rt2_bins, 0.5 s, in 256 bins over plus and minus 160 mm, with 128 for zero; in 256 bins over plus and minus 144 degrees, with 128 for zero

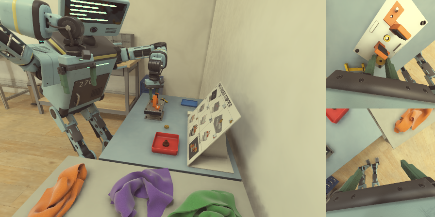R 407 -288 292, 0 0 -100, 0 -100 0, 110. L 454 177 101, 0 0 -100, -66 -75 0, 26. Base. Camera 988 -684 531, -42 79 -45, 87 50 7

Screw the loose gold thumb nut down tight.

0 128 128 128 128 128 128 0 128 128 128 128 128 95 160 128 128 128
